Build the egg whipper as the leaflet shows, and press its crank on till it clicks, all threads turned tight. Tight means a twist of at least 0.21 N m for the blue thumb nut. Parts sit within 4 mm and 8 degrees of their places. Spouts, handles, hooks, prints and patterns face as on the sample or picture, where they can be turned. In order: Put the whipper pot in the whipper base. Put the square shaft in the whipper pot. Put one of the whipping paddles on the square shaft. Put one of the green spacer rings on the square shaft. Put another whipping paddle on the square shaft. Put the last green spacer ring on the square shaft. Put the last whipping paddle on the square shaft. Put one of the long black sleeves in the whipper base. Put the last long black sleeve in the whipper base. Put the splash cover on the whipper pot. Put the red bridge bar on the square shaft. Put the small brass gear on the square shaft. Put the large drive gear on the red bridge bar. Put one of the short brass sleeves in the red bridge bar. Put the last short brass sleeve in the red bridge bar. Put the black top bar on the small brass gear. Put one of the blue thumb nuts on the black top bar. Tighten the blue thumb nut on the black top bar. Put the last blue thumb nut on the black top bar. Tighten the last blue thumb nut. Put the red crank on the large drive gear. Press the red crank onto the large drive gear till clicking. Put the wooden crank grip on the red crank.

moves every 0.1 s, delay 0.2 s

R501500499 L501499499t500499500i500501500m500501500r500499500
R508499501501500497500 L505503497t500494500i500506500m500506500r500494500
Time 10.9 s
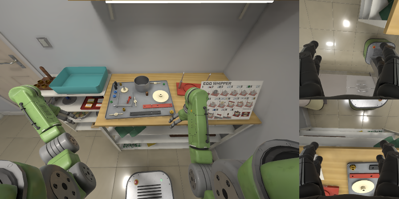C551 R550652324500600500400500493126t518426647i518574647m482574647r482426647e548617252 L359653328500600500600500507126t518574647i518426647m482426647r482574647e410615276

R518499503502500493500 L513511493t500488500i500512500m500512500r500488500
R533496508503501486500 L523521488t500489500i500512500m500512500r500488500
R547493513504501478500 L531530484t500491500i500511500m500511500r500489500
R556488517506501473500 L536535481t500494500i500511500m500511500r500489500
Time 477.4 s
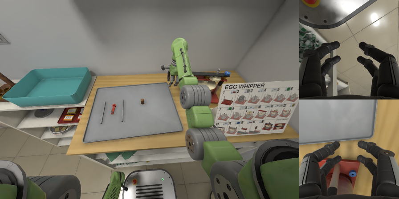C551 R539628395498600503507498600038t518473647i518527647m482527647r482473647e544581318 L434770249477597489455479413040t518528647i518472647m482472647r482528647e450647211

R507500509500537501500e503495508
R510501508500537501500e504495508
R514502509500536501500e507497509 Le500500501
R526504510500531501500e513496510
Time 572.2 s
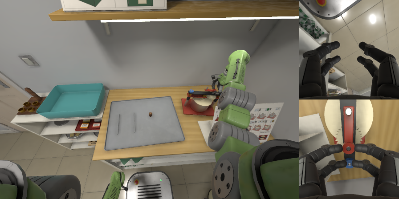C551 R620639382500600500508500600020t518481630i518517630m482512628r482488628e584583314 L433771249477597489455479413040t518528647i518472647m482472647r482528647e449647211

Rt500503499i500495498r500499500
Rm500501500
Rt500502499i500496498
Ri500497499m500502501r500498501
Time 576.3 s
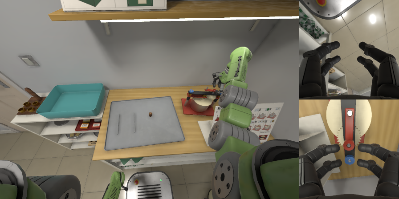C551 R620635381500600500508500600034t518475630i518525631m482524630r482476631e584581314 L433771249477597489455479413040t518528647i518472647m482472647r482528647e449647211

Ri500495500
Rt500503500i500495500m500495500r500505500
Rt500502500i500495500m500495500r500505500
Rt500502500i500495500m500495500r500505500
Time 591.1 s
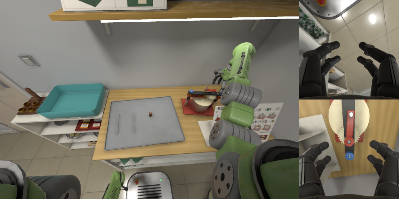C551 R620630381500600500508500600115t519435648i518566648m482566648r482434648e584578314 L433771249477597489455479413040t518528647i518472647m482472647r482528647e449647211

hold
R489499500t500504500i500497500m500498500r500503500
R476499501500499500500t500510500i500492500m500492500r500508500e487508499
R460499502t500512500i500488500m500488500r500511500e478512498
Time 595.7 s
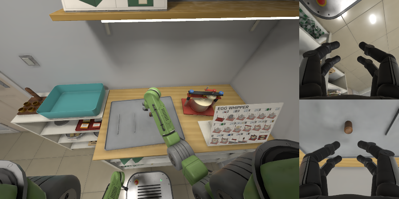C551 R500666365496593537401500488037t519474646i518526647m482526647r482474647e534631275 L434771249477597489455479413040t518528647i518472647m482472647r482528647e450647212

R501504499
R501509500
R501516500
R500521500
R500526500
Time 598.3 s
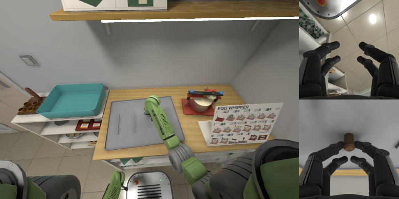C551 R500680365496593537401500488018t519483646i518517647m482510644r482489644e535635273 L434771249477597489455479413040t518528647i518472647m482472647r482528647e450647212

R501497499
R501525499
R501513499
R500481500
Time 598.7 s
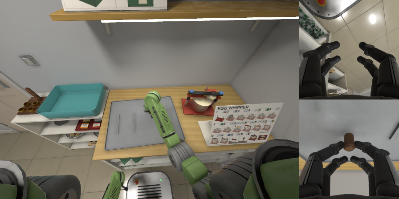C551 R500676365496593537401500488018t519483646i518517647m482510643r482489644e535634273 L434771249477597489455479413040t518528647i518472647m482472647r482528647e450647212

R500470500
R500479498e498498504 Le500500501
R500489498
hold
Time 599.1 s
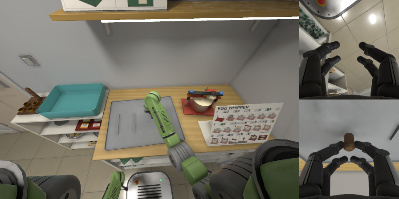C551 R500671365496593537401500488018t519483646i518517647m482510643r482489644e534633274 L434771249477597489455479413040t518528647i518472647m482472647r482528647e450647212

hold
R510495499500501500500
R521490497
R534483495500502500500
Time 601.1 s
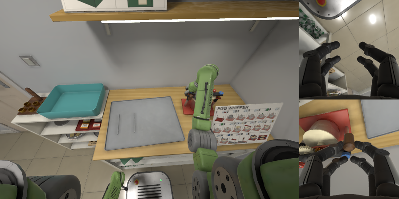C551 R575632373509593536403500524018t519483646i518517646m482510643r482489644e557615289 L433771249477597489455479413040t518528647i518472647m482472647r482528647e450647212

R541475524501504500500
R538477523501503500500
R533479521
R524485515501502499500
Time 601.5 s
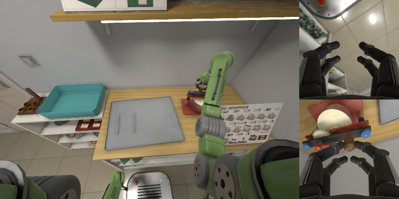C551 R593622383511593535405499531018t519483646i518517646m482510643r482489644e567604300 L433771249477597489455479413040t518528647i518472647m482472647r482528647e450647212

R515489510
R506495504
hold
hold
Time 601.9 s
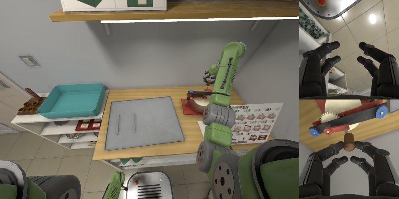C551 R602616389512593535406500533018t519483646i518517646m482510643r482489644e571598305 L433771249477597489455479413040t518528647i518472647m482472647r482528647e449647212

hold
hold
hold
R498499499
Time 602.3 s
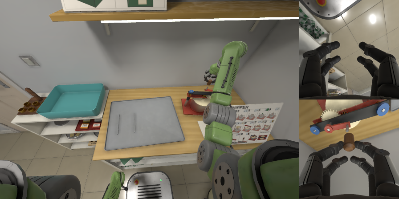C551 R603617389513593536406500533018t519483646i518517646m482510643r482489644e571598305 L433771249477597489455479413040t518528647i518472647m482472647r482528647e449647212

hold
hold
hold
R500499497
R501500496
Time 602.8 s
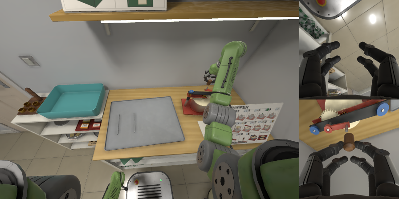C551 R602617389513593536406500533018t519483646i518517646m482510643r482489644e570598305 L433771249477597489455479413040t518528647i518472647m482472647r482528647e449647212

R502504495501500500500
R502507495
R501508496
R500506498
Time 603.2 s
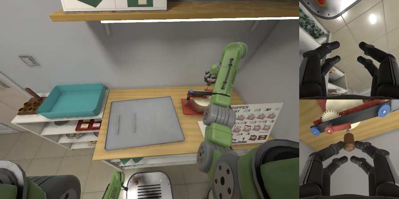C551 R603618388512592536406500533018t519483646i518517646m482510643r482489644e571600303 L433771249477597489455479413040t518528647i518472647m482472647r482528647e449647212

R499504498
hold
hold
hold
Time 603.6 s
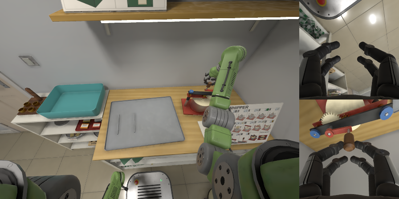C551 R603621387512592537406500533018t519483646i518517646m482510643r482489644e571602303 L433771249477597489455479413040t518528647i518472647m482472647r482528647e449647212

hold
hold
hold
R500498499
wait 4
R499500499501500499500
R499501499
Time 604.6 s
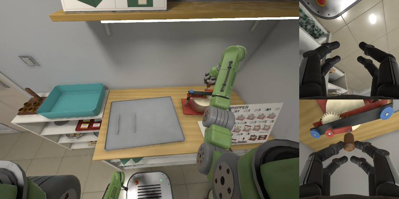C551 R603620387512592536406500533018t519483646i518517646m482510643r482489644e571601303 L433771249477597489455479413040t518528647i518472647m482472647r482528647e449647212

R499502499
R499503499
R499503498
R499500498
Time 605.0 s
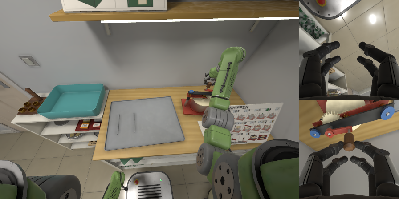C551 R603621388513592537406500533018t519483646i518517646m482510643r482489644e570603302 L433771249477597489455479413040t518528647i518472647m482472647r482528647e449647212

R499496499
R499495499
R499496499
R499499499
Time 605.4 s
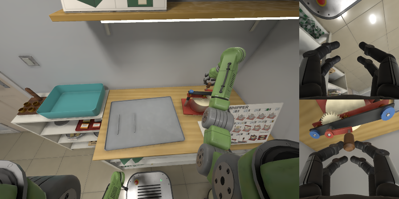C551 R603621387513592537406500533018t519483646i518517646m482510643r482489644e570603302 L433771249477597489455479413040t518528647i518472647m482472647r482528647e449647212

R499501499
R499503499
R500503499
R500502498
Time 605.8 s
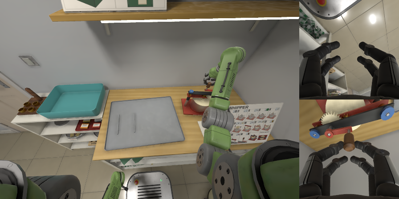C551 R603622388513592537406500533018t519483646i518517646m482510643r482489644e570603302 L433771249477597489455479413040t518528647i518472647m482472647r482528647e449647212

hold
hold
hold
R499506498
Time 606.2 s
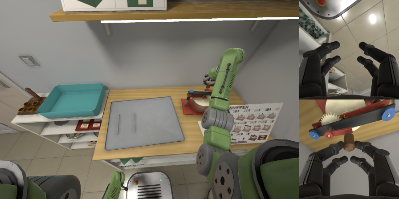C551 R603622387513592537406500533018t519483646i518517646m482510643r482489644e570603302 L433771249477597489455479413040t518528647i518472647m482472647r482528647e449647212

R499511497
R499506497
R499497499
R499498499
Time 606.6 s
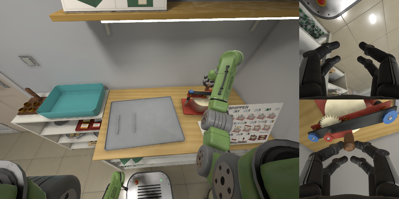C551 R603625387513592537406500533018t519483646i518517646m482510643r482489644e570605301 L433771249477597489455479413040t518528647i518472647m482472647r482528647e449647212

R499504498
R499508497
R499509497t500505498i500493498
Rt500502499i500498499
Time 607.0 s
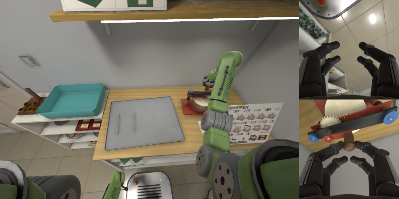C551 R603627387513592537406500533018t519483646i518517646m482510643r482489644e570606301 L433771249477597489455479413040t518528647i518472647m482472647r482528647e449647212

Rt500499500i500501500m500501500r500499500
Rt500499500i500501500m500502500r500498500
Rt500498500i500502500m500503500r500497500
Rt500497500i500502500m500503500r500497500
Rt500495500i500505500m500507501r500493501
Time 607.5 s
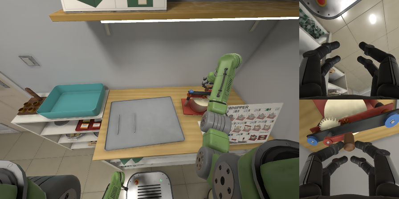C551 R603628386513592537406500533021t519482646i518519647m482511643r482488644e569607300 L433771249477597489455479413040t518528647i518472647m482472647r482528647e449647212

Ri500504500m500509502r500492502
Rt500497500m500509502r500492502
Rm500507502
Rr500496501
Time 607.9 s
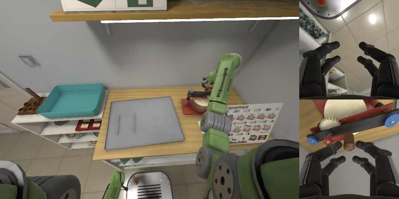C551 R603628387513592537406500533030t519477646i518523647m482518645r482481645e569607300 L433771249477597489455479413040t518528647i518472647m482472647r482528647e449647212

hold
hold
hold
R500491499t500494500i500506500m500506500r500494500
R500481497t500489500i500511500m500512500r500489500
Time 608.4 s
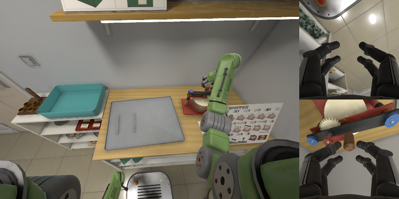C551 R603628387513592537406500533031t519476646i518524647m482523646r482476646e569607300 L433771249477597489455479413040t518528647i518472647m482472647r482528647e449647212

R500469488t500487500i500513500m500514500r500486500
R501463476r500490500
R502460467t500495500e503486490
R501464467
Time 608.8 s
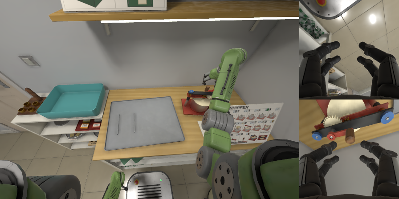C551 R603617382513592538406500533056t519464646i518535647m482536646r482464647e570602299 L433771249477597489455479413040t518528647i518472647m482472647r482528647e449647212

R500485486
R499509509i500501500
R498528527
R497530530
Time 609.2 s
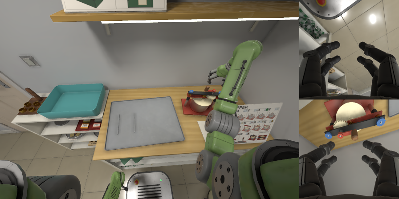C551 R604611377513592538406500533059t519462647i518537647m482538646r482462647e571601298 L433772250477597489455479413040t518528647i518472647m482472647r482528647e450648213

R498510510
R500485485
R502470469
R501470468
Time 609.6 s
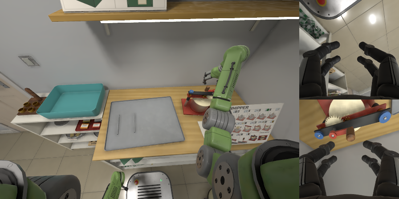C551 R603616381513592537406500533060t519462647i518538647m482538646r482462647e570602298 L433771248477597489455479413040t518528647i518472647m482472647r482528647e449647211

R500477477
R500487486
R500494494
hold
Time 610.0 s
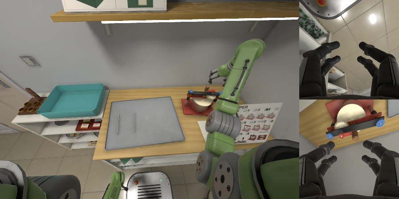C551 R604606372513592538406500533060t519462647i518538647m482538646r482462647e571598295 L433772250477597489455479413040t518528647i518472647m482472647r482528647e450648213

hold
hold
hold
hold
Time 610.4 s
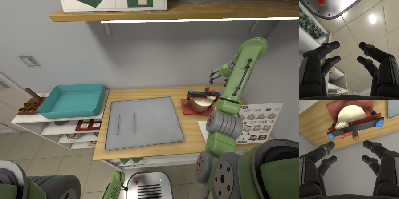C551 R604606371513592537406500533060t519462647i518538647m482538646r482462647e571597294 L433771249477597489455479413040t518528647i518472647m482472647r482528647e449647212

hold
hold
hold
hold
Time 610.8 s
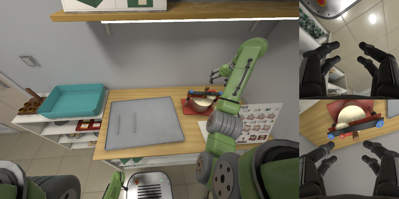C551 R604606372513592537406500533060t519462647i518538647m482538646r482462647e571598295 L433771249477597489455479413040t518528647i518472647m482472647r482528647e449648212

hold
hold
hold
hold
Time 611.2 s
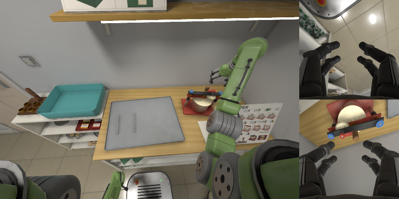C551 R604606371513592537406500533060t519462647i518538647m482538646r482462647e571598294 L433771249477597489455479413040t518528647i518472647m482472647r482528647e449647212

hold
hold
hold
hold
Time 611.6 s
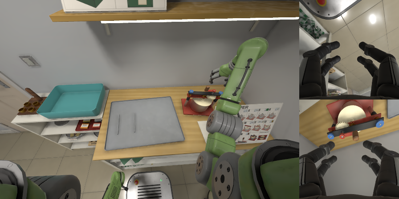C551 R604606371513592537406500533060t519462647i518538647m482538646r482462647e571598294 L433771249477597489455479413040t518528647i518472647m482472647r482528647e449648212

done
